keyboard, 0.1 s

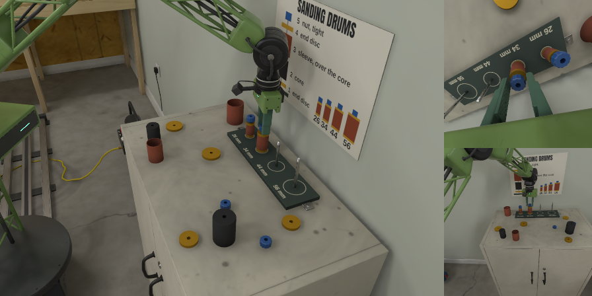R 124 575 877, 0 100 0, -18 0 98, 32. Base. Camera 656, 1 59 81, 100 -1 0

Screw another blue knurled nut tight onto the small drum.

> q9
